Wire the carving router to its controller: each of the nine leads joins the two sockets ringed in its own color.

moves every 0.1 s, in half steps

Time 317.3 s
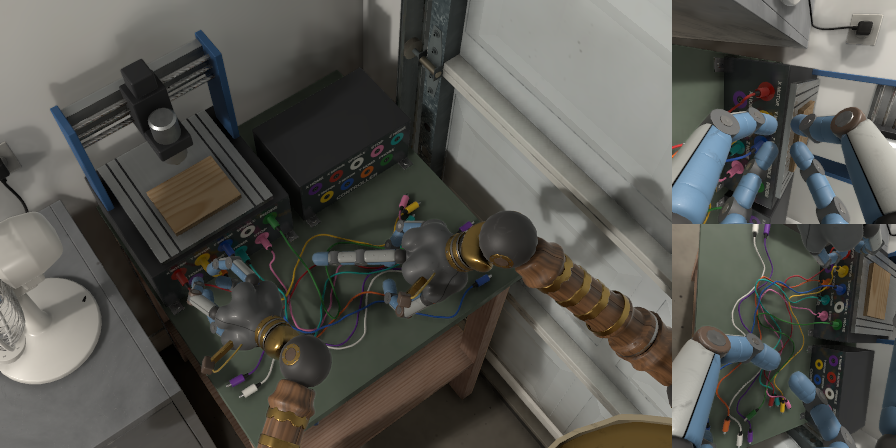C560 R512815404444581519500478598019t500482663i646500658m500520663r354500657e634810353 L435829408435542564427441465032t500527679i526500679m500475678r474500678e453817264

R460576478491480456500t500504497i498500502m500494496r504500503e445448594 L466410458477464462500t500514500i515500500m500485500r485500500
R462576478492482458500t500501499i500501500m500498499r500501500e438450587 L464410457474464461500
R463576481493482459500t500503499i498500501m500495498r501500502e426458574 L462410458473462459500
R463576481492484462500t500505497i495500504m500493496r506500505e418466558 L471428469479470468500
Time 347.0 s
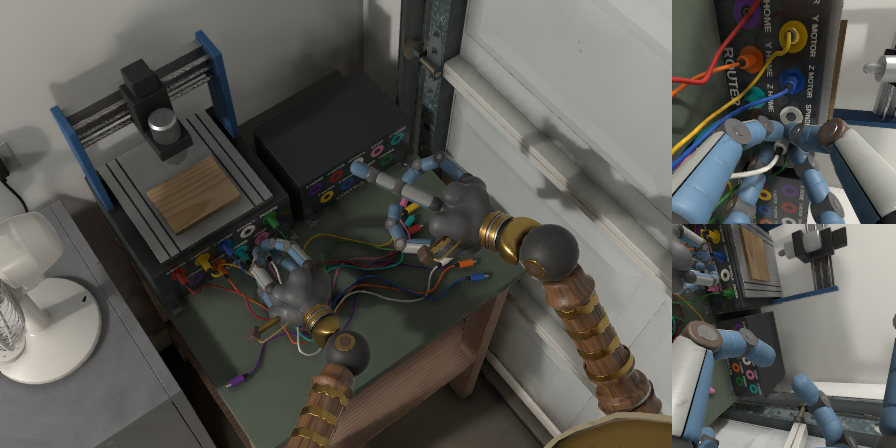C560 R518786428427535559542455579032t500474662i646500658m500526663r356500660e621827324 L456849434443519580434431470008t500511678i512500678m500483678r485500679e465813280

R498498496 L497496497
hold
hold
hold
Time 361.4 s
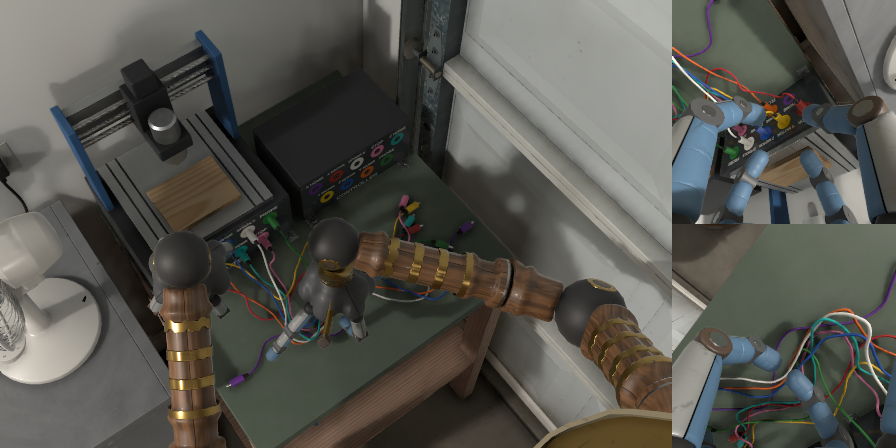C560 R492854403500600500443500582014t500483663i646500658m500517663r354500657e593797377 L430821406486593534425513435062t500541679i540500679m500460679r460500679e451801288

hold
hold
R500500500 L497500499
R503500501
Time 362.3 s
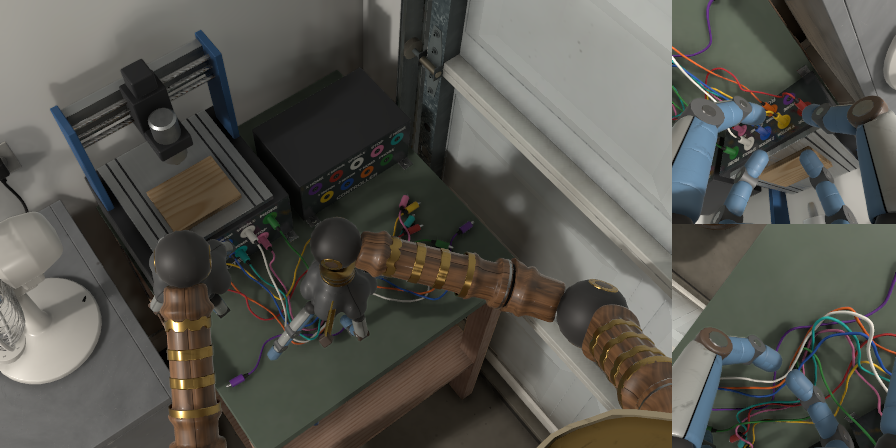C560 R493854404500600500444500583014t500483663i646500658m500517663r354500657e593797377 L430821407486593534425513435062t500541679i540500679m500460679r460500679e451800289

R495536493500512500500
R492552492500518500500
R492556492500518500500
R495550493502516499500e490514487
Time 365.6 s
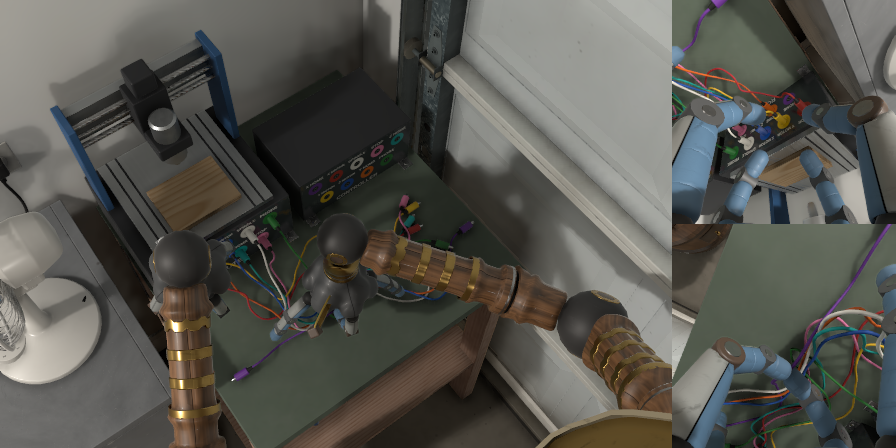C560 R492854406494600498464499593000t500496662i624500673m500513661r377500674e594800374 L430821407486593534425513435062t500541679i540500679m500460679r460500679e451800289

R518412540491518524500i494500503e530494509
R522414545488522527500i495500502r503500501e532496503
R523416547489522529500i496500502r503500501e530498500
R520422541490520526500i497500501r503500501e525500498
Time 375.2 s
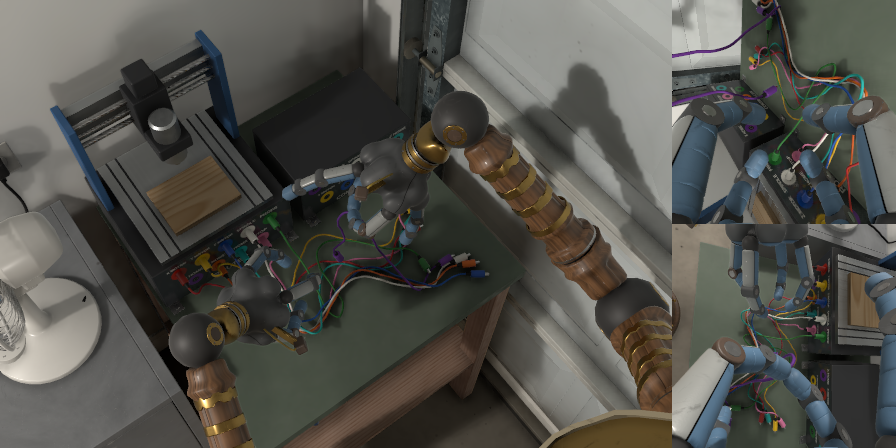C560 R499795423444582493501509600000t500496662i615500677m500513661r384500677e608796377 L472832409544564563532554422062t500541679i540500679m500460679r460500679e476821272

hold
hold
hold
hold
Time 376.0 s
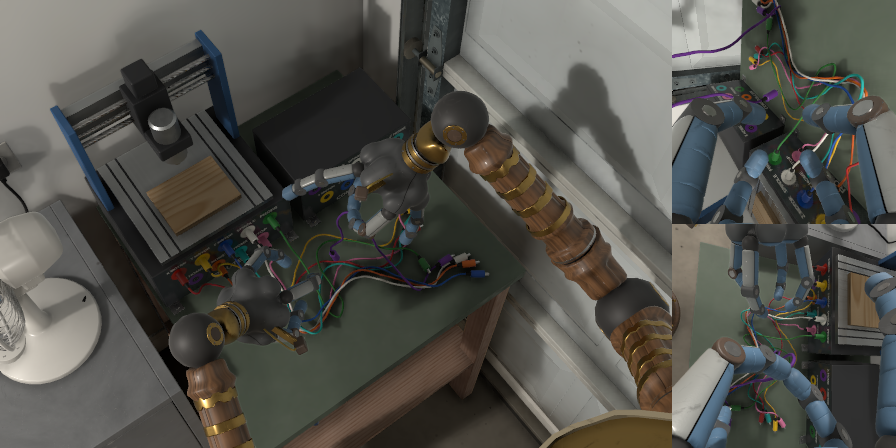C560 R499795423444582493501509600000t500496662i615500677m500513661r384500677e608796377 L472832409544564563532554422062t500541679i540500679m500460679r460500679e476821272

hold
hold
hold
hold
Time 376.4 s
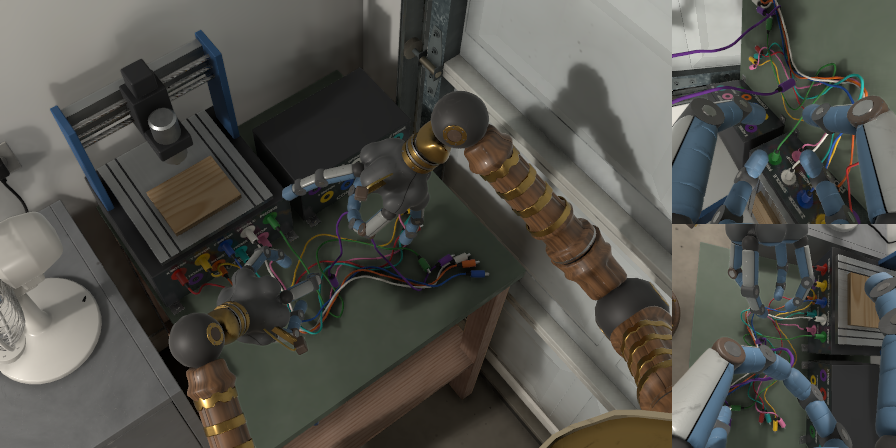C560 R499795423444582493501509600000t500496662i615500677m500513661r384500677e608796377 L472832409544564563532554422062t500541679i540500679m500460679r460500679e476821272

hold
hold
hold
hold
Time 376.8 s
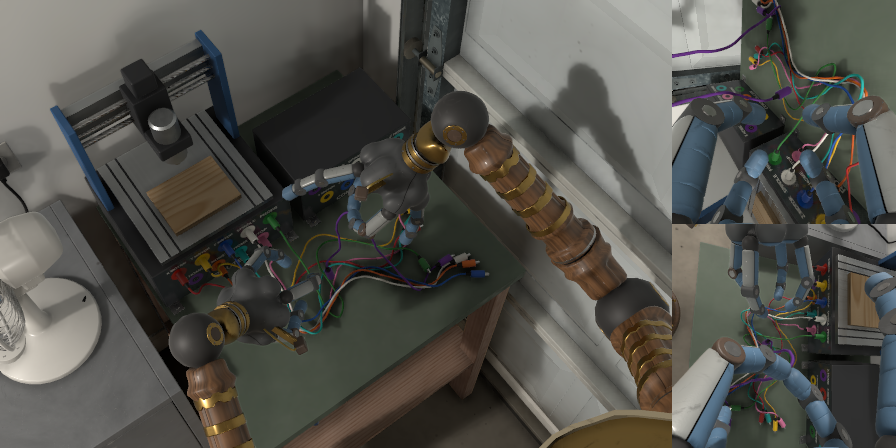C560 R499795423444582493501509600000t500496662i615500677m500513661r384500677e608796377 L472832409544564563532554422062t500541679i540500679m500460679r460500679e476821272

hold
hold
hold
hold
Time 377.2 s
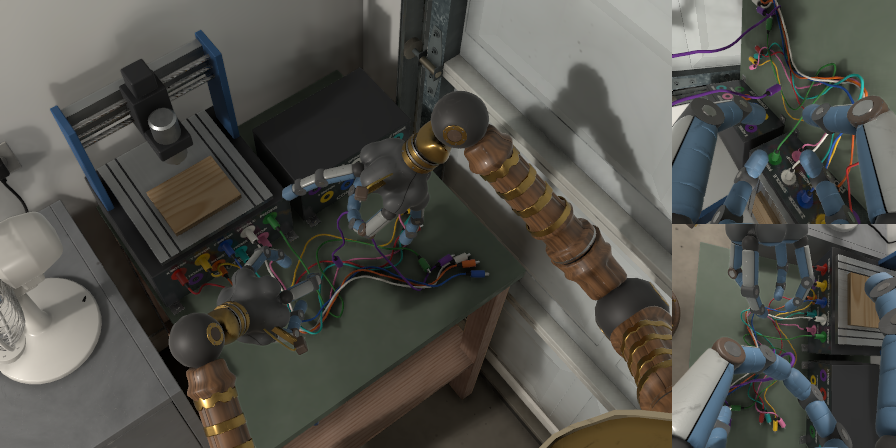C560 R499795423444582493501509600000t500496662i615500677m500513661r384500677e608796377 L472832409544564563532554422062t500541679i540500679m500460679r460500679e476821272

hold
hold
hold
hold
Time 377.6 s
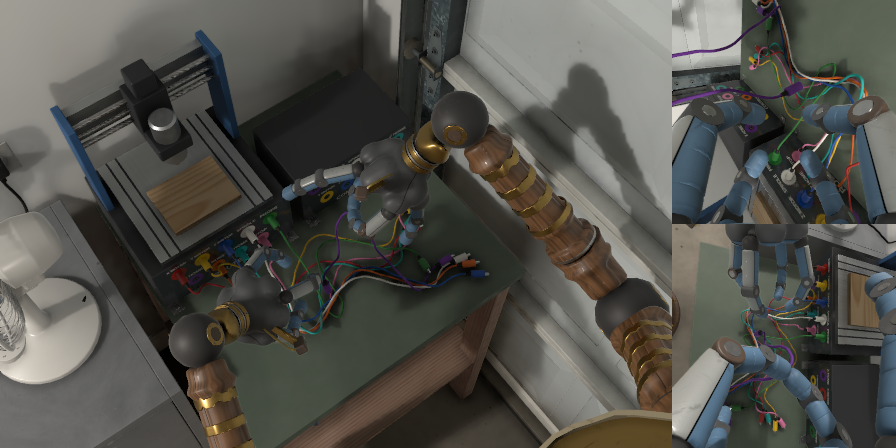C560 R499795423444582493501509600000t500496662i615500677m500513661r384500677e608796377 L472832409544564563532554422062t500541679i540500679m500460679r460500679e476821272

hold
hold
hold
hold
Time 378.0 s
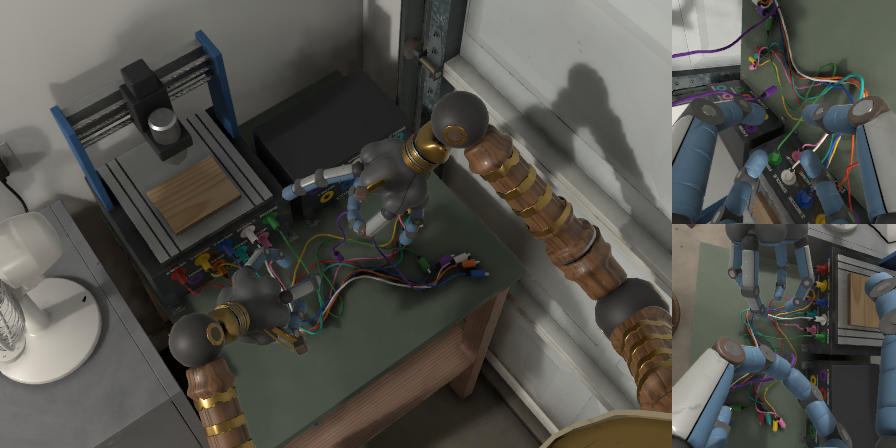C560 R499795423444582493501509600000t500496662i615500677m500513661r384500677e608796377 L472832409544564563532554422062t500541679i540500679m500460679r460500679e476821272

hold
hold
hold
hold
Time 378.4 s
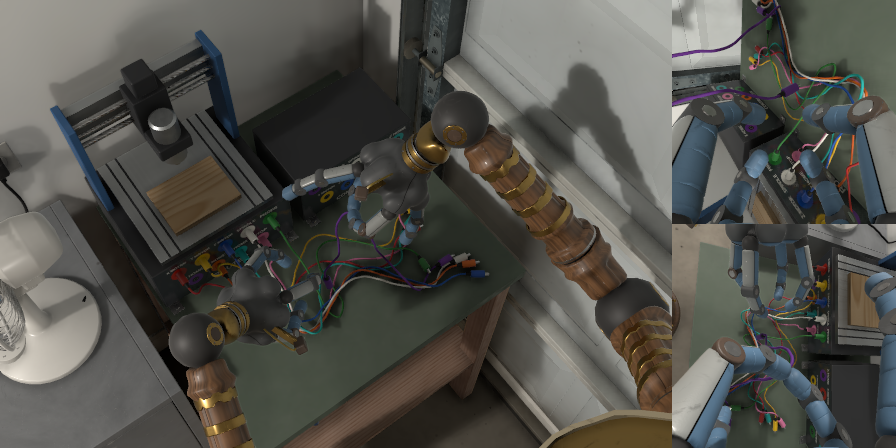C560 R499795423444582493501509600000t500496662i615500677m500513661r384500677e608796377 L472832409544564563532554422062t500541679i540500679m500460679r460500679e476821272

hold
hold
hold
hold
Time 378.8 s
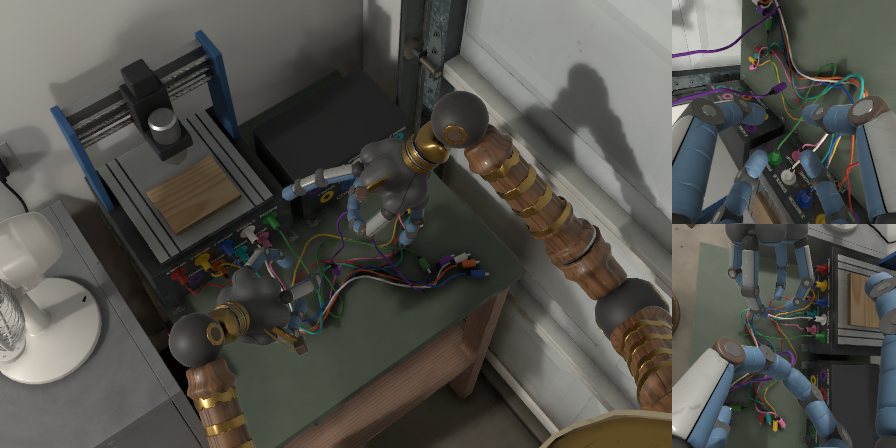C560 R499795423444582493501509600000t500496662i615500677m500513661r384500677e608796377 L472832409544564563532554422062t500541679i540500679m500460679r460500679e476821272

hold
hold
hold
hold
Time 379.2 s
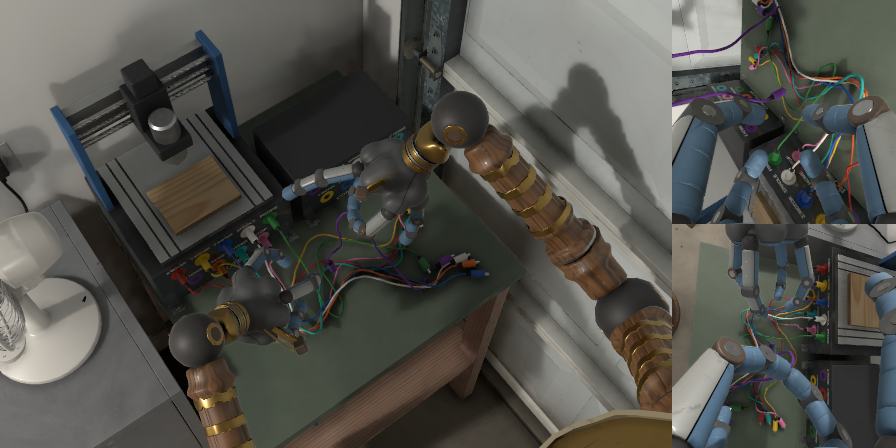C560 R499795423444582493501509600000t500496662i615500677m500513661r384500677e608796377 L472832409544564563532554422062t500541679i540500679m500460679r460500679e476821272

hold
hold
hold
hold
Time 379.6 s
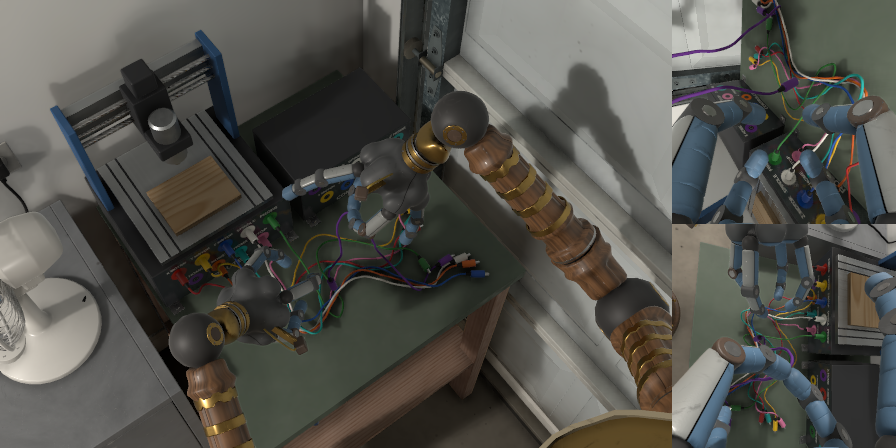C560 R499795423444582493501509600000t500496662i615500677m500513661r384500677e608796377 L472832409544564563532554422062t500541679i540500679m500460679r460500679e476821272

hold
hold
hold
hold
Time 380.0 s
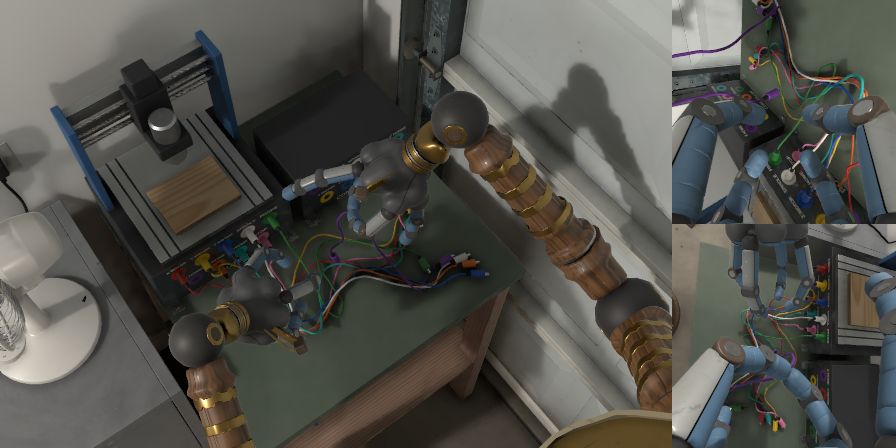C560 R499795423444582493501509600000t500496662i615500677m500513661r384500677e608796377 L472832409544564563532554422062t500541679i540500679m500460679r460500679e476821272

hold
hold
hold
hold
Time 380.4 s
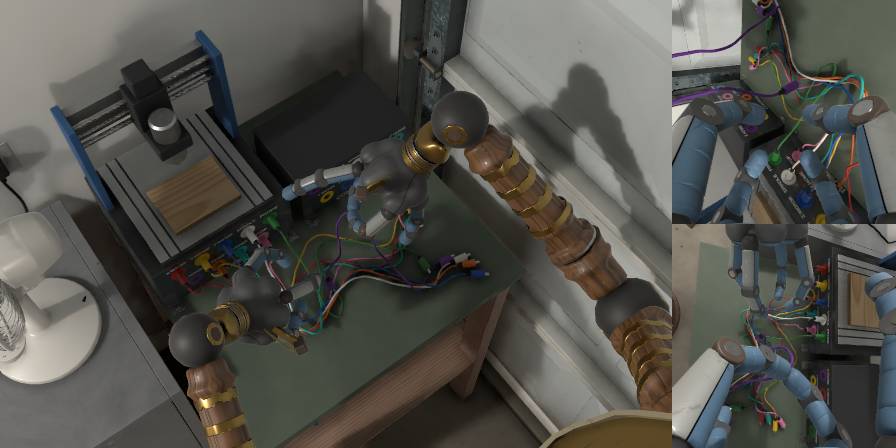C560 R499795423444582493501509600000t500496662i615500677m500513661r384500677e608796377 L472832409544564563532554422062t500541679i540500679m500460679r460500679e476821272

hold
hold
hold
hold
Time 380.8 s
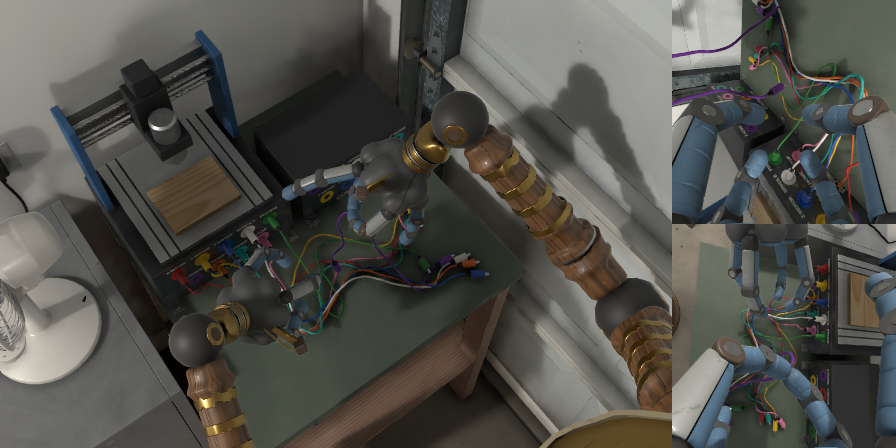C560 R499795423444582493501509600000t500496662i615500677m500513661r384500677e608796377 L472832409544564563532554422062t500541679i540500679m500460679r460500679e476821272

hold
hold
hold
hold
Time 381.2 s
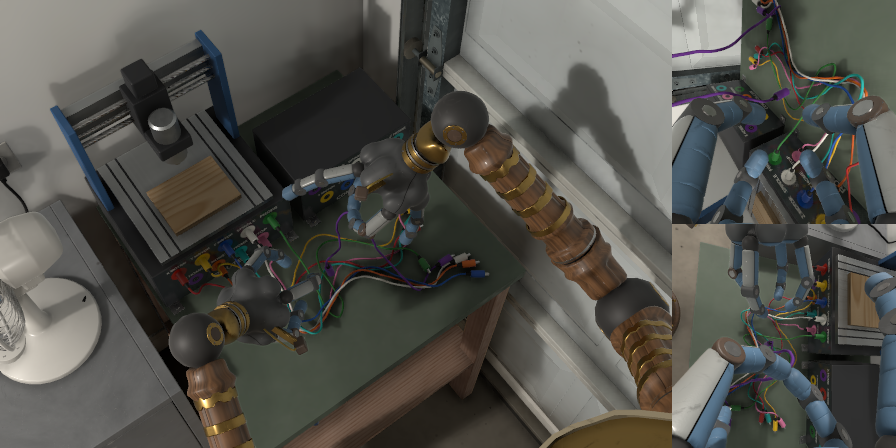C560 R499795423444582493501509600000t500496662i615500677m500513661r384500677e608796377 L472832409544564563532554422062t500541679i540500679m500460679r460500679e476821272

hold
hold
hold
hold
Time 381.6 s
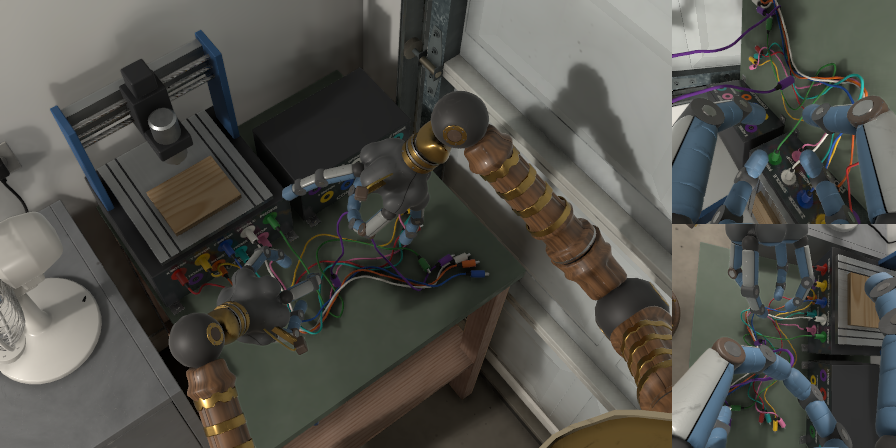C560 R499795423444582493501509600000t500496662i615500677m500513661r384500677e608796377 L472832409544564563532554422062t500541679i540500679m500460679r460500679e476821272

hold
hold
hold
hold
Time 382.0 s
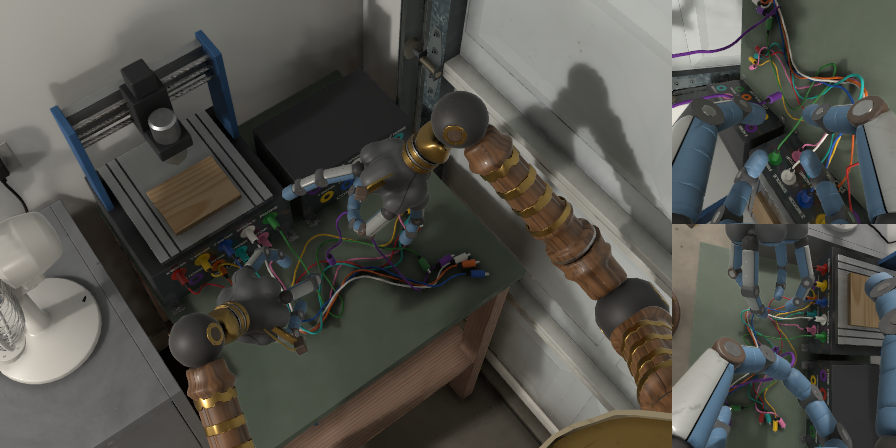C560 R499795423444582493501509600000t500496662i615500677m500513661r384500677e608796377 L472832409544564563532554422062t500541679i540500679m500460679r460500679e476821272

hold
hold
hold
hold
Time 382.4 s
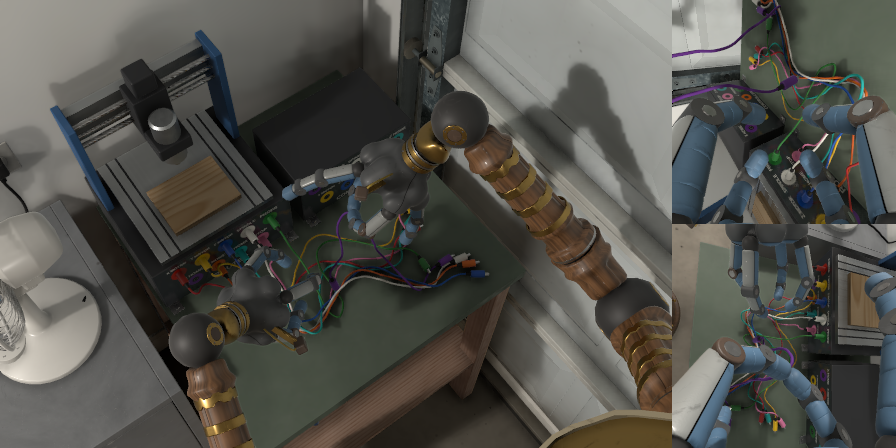C560 R499795423444582493501509600000t500496662i615500677m500513661r384500677e608796377 L472832409544564563532554422062t500541679i540500679m500460679r460500679e476821272

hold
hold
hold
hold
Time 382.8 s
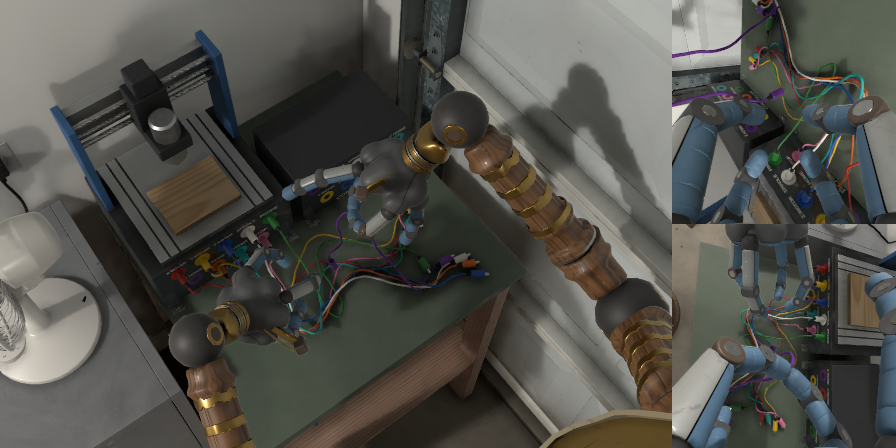C560 R499795423444582493501509600000t500496662i615500677m500513661r384500677e608796377 L472832409544564563532554422062t500541679i540500679m500460679r460500679e476821272

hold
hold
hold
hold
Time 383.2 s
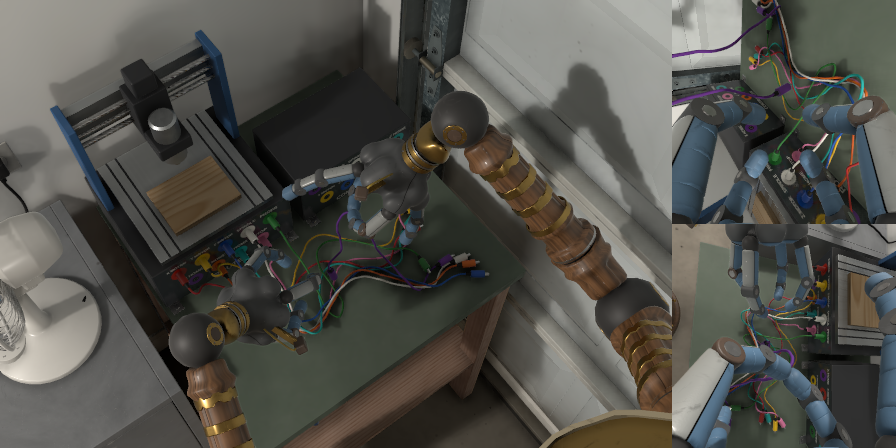C560 R499795423444582493501509600000t500496662i615500677m500513661r384500677e608796377 L472832409544564563532554422062t500541679i540500679m500460679r460500679e476821272

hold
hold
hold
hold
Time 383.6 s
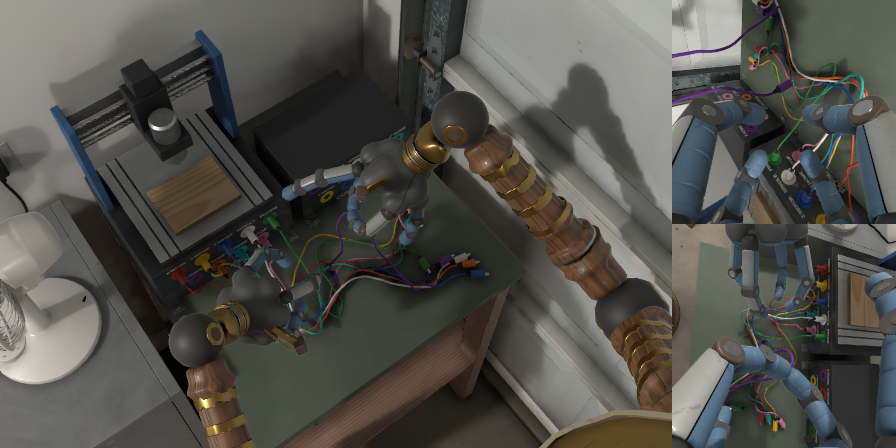C560 R499795423444582493501509600000t500496662i615500677m500513661r384500677e608796377 L472832409544564563532554422062t500541679i540500679m500460679r460500679e476821272

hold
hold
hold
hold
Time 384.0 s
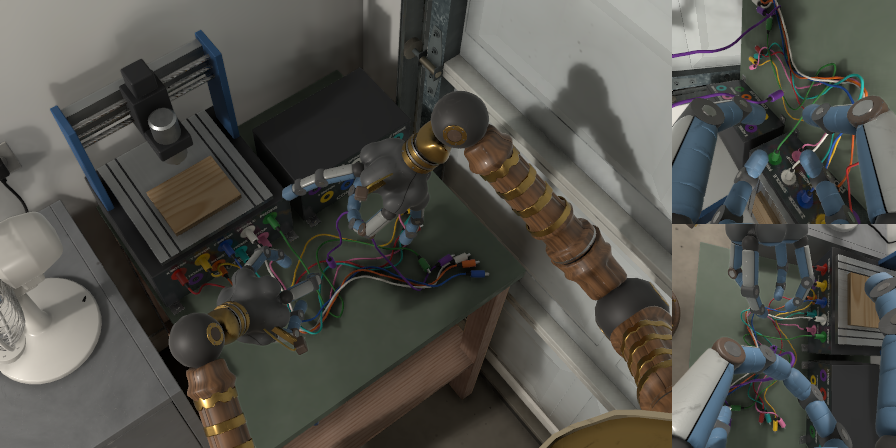C560 R499795423444582493501509600000t500496662i615500677m500513661r384500677e608796377 L472832409544564563532554422062t500541679i540500679m500460679r460500679e476821272

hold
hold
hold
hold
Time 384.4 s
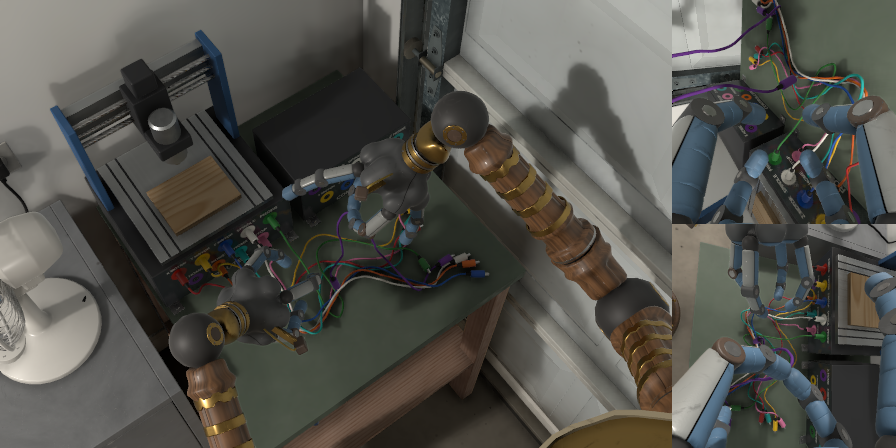C560 R499795423444582493501509600000t500496662i615500677m500513661r384500677e608796377 L472832409544564563532554422062t500541679i540500679m500460679r460500679e476821272

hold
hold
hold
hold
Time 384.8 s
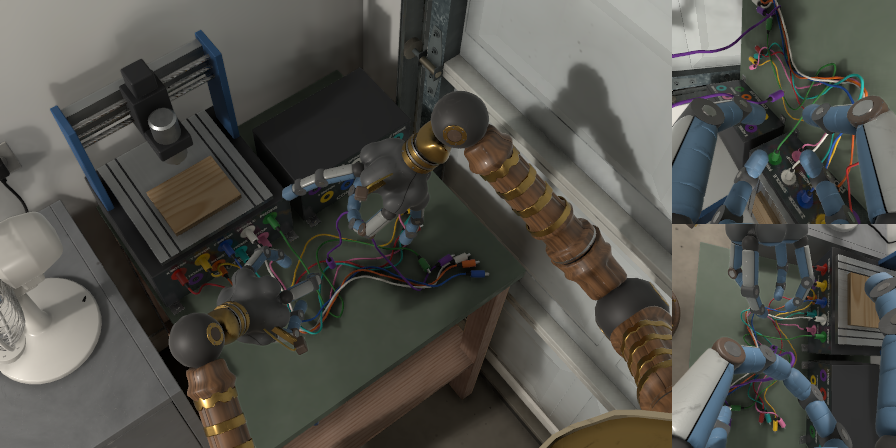C560 R499795423444582493501509600000t500496662i615500677m500513661r384500677e608796377 L472832409544564563532554422062t500541679i540500679m500460679r460500679e476821272

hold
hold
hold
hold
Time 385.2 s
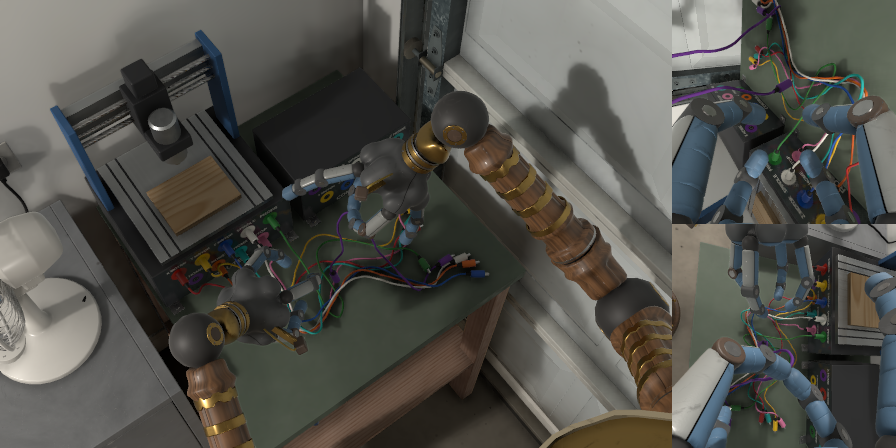C560 R499795423444582493501509600000t500496662i615500677m500513661r384500677e608796377 L472832409544564563532554422062t500541679i540500679m500460679r460500679e476821272

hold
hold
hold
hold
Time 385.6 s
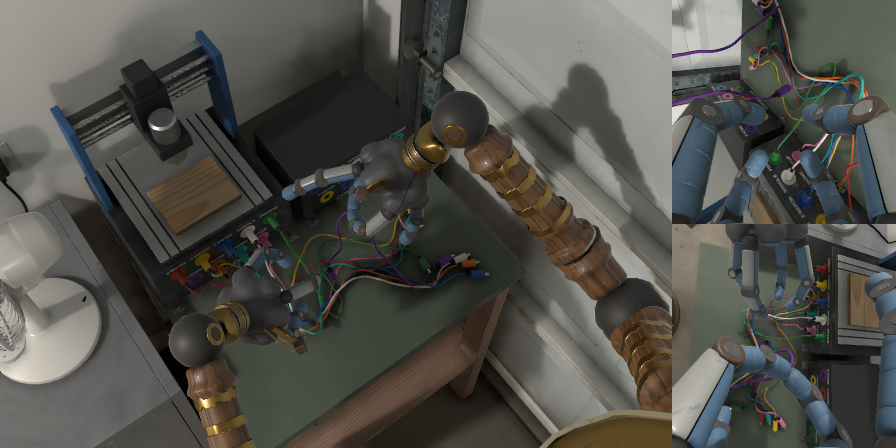C560 R499795423444582493501509600000t500496662i615500677m500513661r384500677e608796377 L472832409544564563532554422062t500541679i540500679m500460679r460500679e476821272

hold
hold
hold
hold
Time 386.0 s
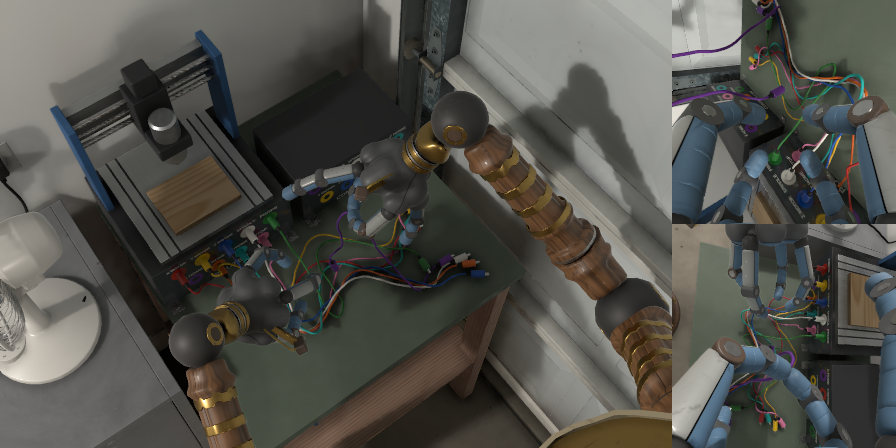C560 R499795423444582493501509600000t500496662i615500677m500513661r384500677e608796377 L472832409544564563532554422062t500541679i540500679m500460679r460500679e476821272

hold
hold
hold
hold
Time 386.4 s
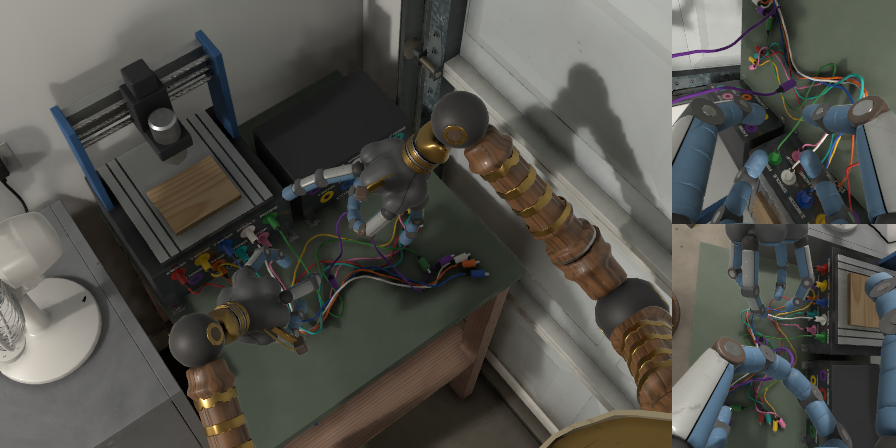C560 R499795423444582493501509600000t500496662i615500677m500513661r384500677e608796377 L472832409544564563532554422062t500541679i540500679m500460679r460500679e476821272

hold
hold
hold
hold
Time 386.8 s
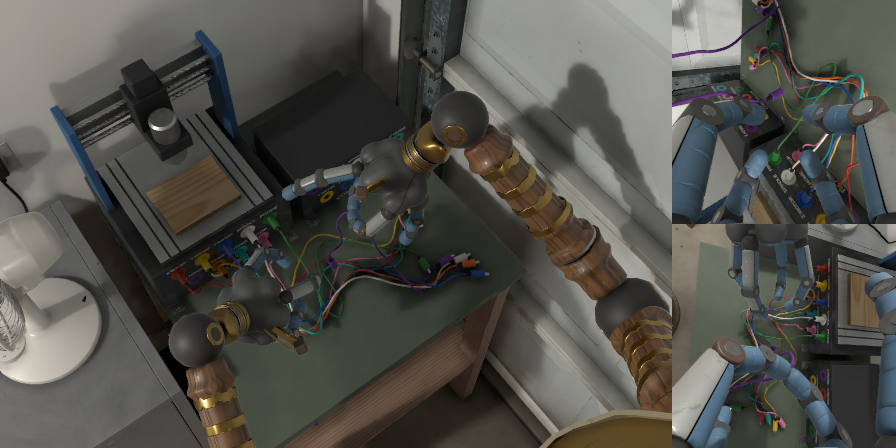C560 R499795423444582493501509600000t500496662i615500677m500513661r384500677e608796377 L472832409544564563532554422062t500541679i540500679m500460679r460500679e476821272

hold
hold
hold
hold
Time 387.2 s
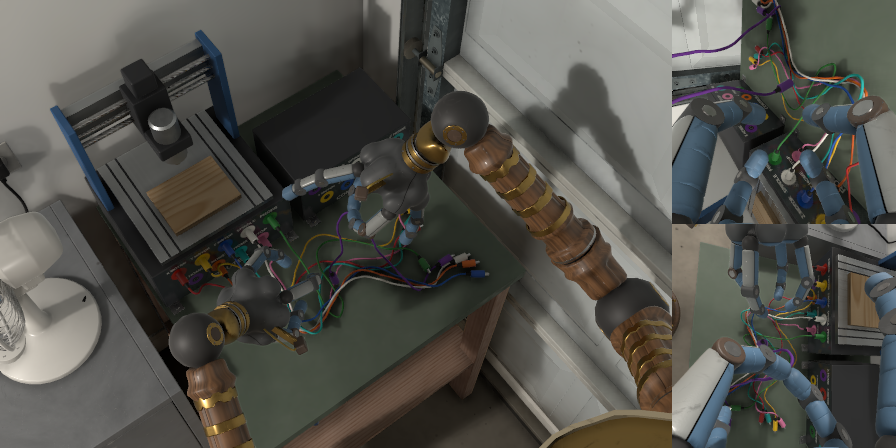C560 R499795423444582493501509600000t500496662i615500677m500513661r384500677e608796377 L472832409544564563532554422062t500541679i540500679m500460679r460500679e476821272

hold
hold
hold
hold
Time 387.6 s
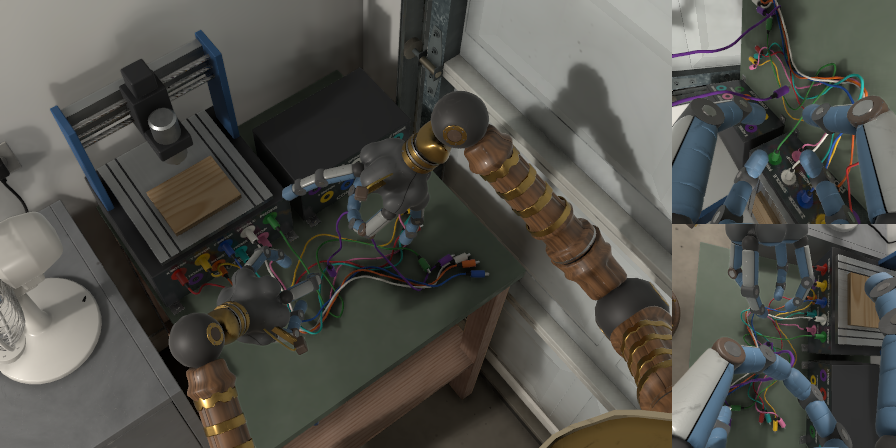C560 R499795423444582493501509600000t500496662i615500677m500513661r384500677e608796377 L472832409544564563532554422062t500541679i540500679m500460679r460500679e476821272

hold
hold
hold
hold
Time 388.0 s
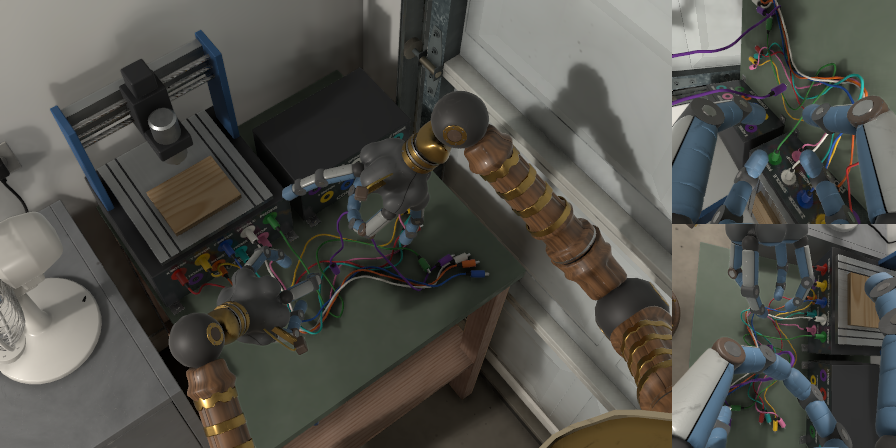C560 R499795423444582493501509600000t500496662i615500677m500513661r384500677e608796377 L472832409544564563532554422062t500541679i540500679m500460679r460500679e476821272

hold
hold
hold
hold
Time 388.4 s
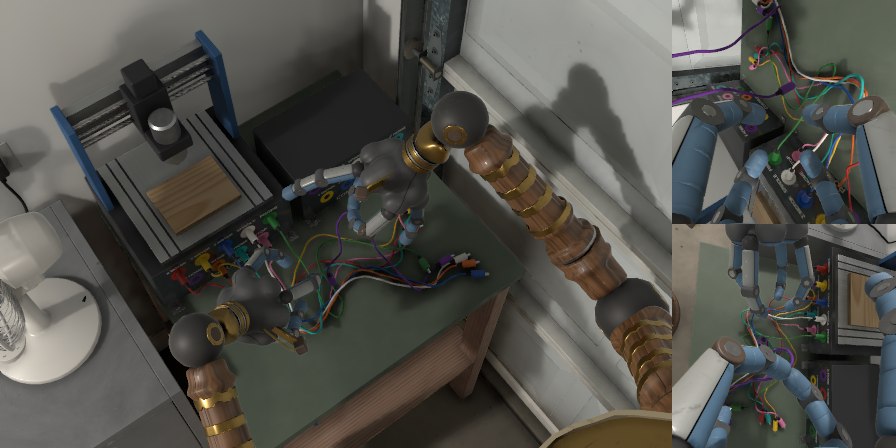C560 R499795423444582493501509600000t500496662i615500677m500513661r384500677e608796377 L472832409544564563532554422062t500541679i540500679m500460679r460500679e476821272

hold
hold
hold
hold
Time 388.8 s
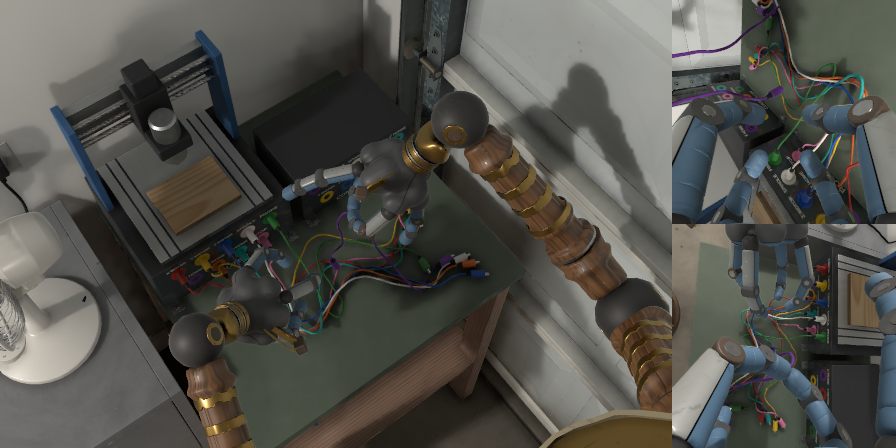C560 R499795423444582493501509600000t500496662i615500677m500513661r384500677e608796377 L472832409544564563532554422062t500541679i540500679m500460679r460500679e476821272

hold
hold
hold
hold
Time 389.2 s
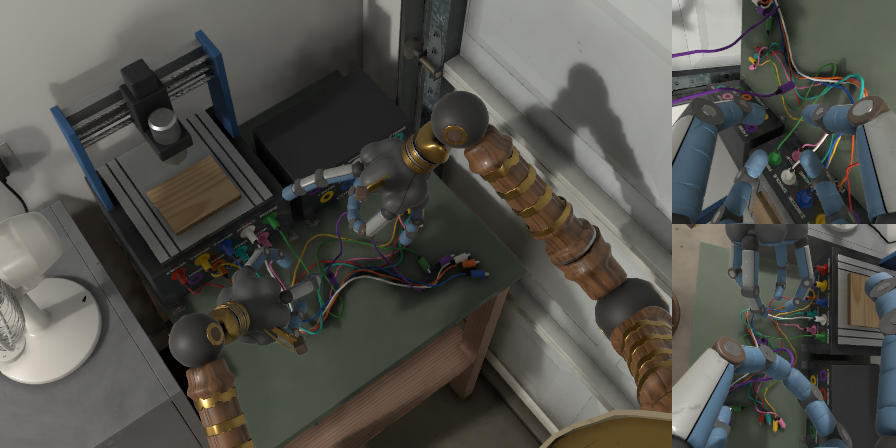C560 R499795423444582493501509600000t500496662i615500677m500513661r384500677e608796377 L472832409544564563532554422062t500541679i540500679m500460679r460500679e476821272

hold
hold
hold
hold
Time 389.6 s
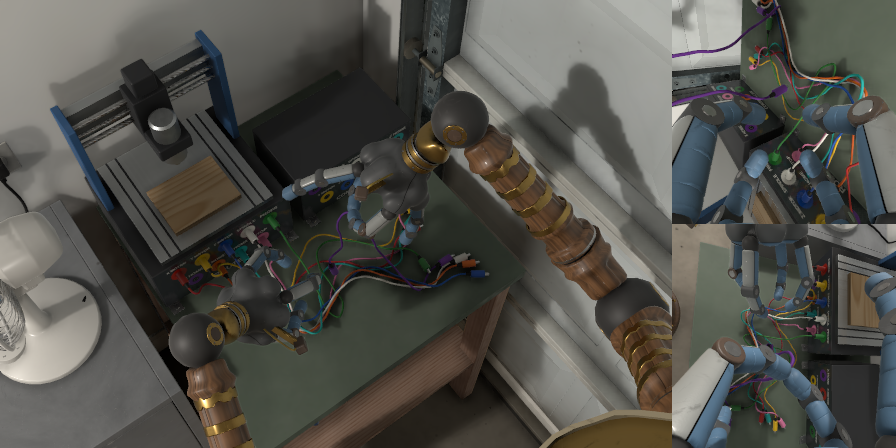C560 R499795423444582493501509600000t500496662i615500677m500513661r384500677e608796377 L472832409544564563532554422062t500541679i540500679m500460679r460500679e476821272

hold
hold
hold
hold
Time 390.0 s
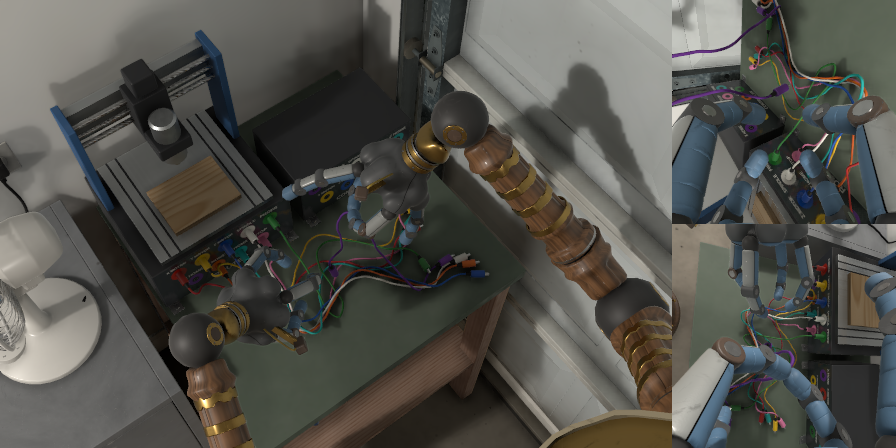C560 R499795423444582493501509600000t500496662i615500677m500513661r384500677e608796377 L472832409544564563532554422062t500541679i540500679m500460679r460500679e476821272

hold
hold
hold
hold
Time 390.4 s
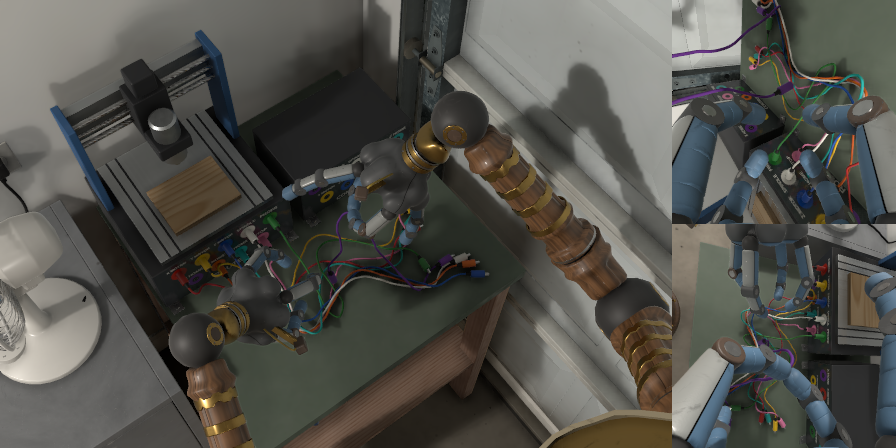C560 R499795423444582493501509600000t500496662i615500677m500513661r384500677e608796377 L472832409544564563532554422062t500541679i540500679m500460679r460500679e476821272

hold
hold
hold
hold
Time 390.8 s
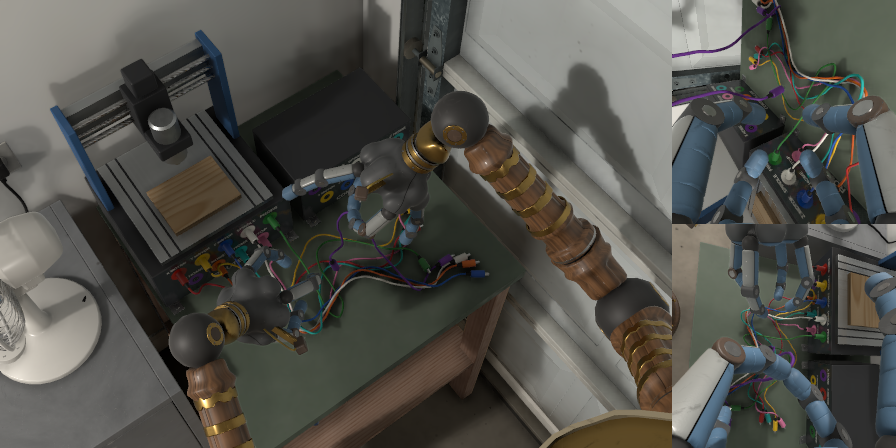C560 R499795423444582493501509600000t500496662i615500677m500513661r384500677e608796377 L472832409544564563532554422062t500541679i540500679m500460679r460500679e476821272

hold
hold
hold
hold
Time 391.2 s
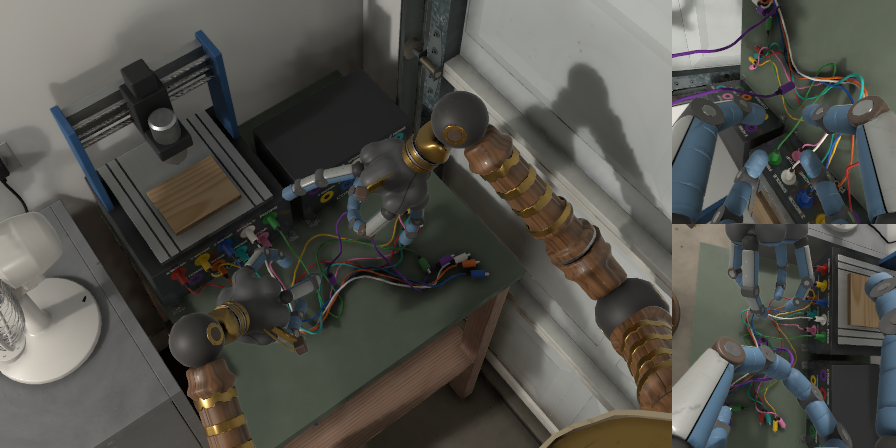C560 R499795423444582493501509600000t500496662i615500677m500513661r384500677e608796377 L472832409544564563532554422062t500541679i540500679m500460679r460500679e476821272

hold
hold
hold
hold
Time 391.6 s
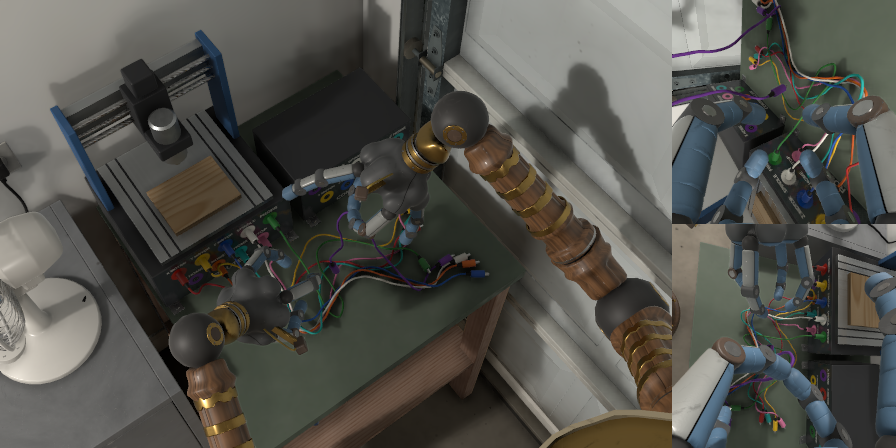C560 R499795423444582493501509600000t500496662i615500677m500513661r384500677e608796377 L472832409544564563532554422062t500541679i540500679m500460679r460500679e476821272

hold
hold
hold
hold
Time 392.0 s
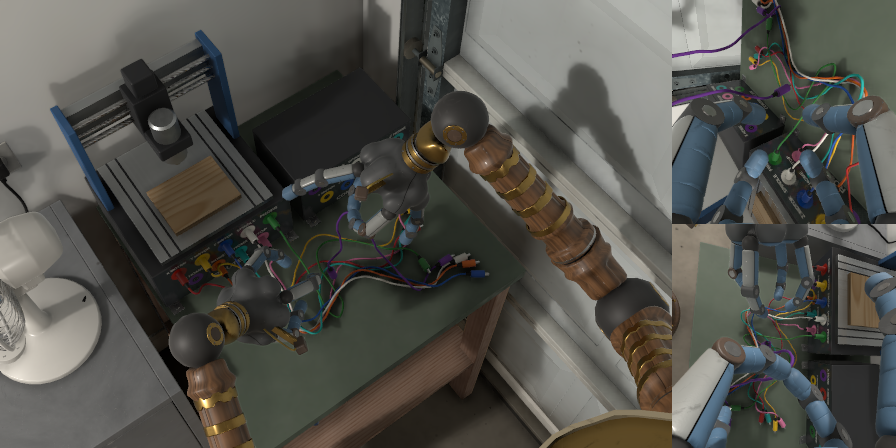C560 R499795423444582493501509600000t500496662i615500677m500513661r384500677e608796377 L472832409544564563532554422062t500541679i540500679m500460679r460500679e476821272

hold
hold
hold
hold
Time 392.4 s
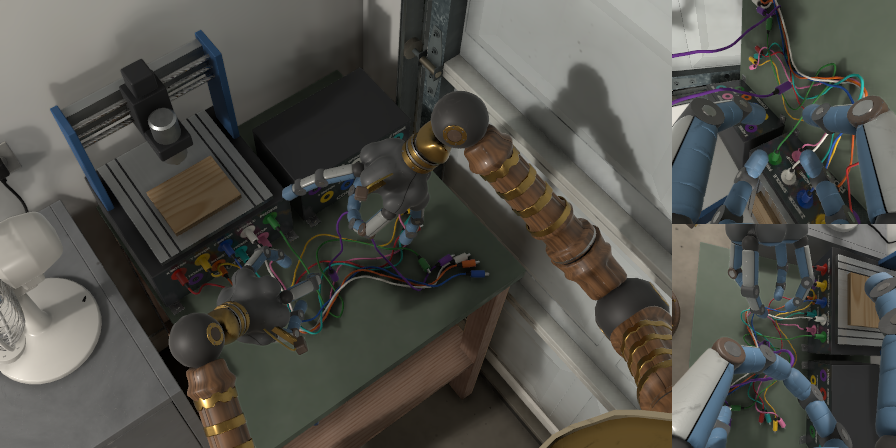C560 R499795423444582493501509600000t500496662i615500677m500513661r384500677e608796377 L472832409544564563532554422062t500541679i540500679m500460679r460500679e476821272

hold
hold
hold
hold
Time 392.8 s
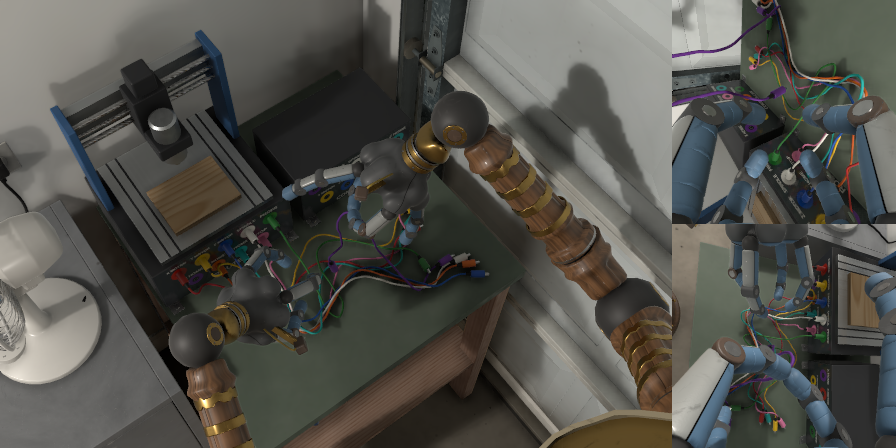C560 R499795423444582493501509600000t500496662i615500677m500513661r384500677e608796377 L472832409544564563532554422062t500541679i540500679m500460679r460500679e476821272

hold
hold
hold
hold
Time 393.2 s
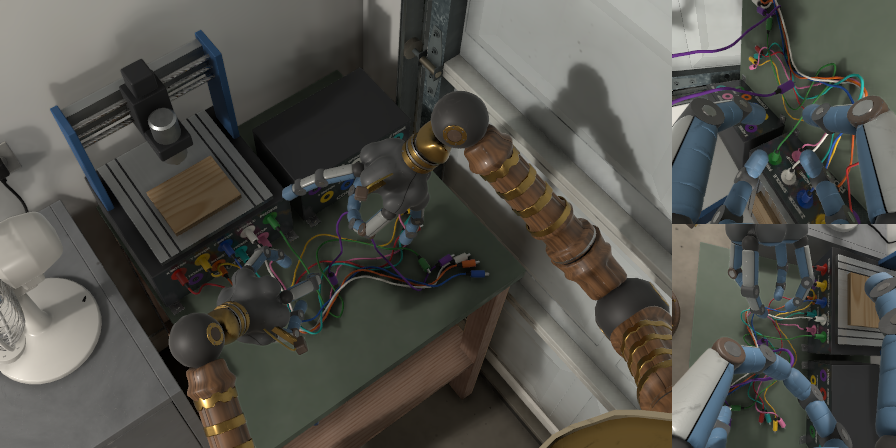C560 R499795423444582493501509600000t500496662i615500677m500513661r384500677e608796377 L472832409544564563532554422062t500541679i540500679m500460679r460500679e476821272

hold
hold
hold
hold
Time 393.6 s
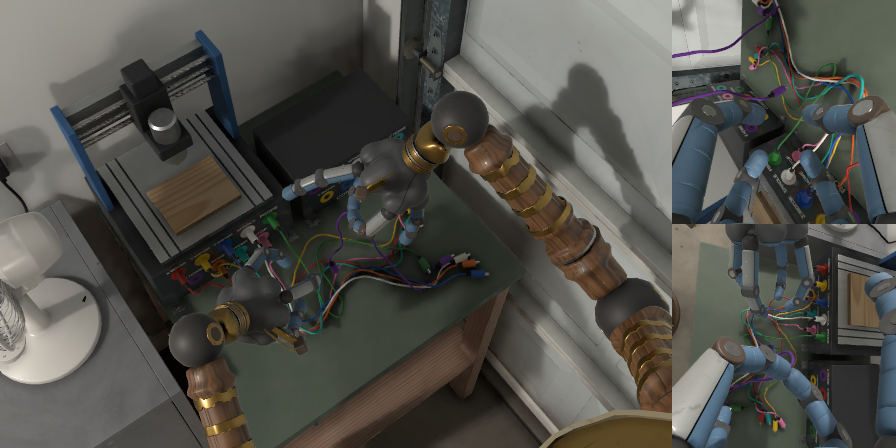C560 R499795423444582493501509600000t500496662i615500677m500513661r384500677e608796377 L472832409544564563532554422062t500541679i540500679m500460679r460500679e476821272

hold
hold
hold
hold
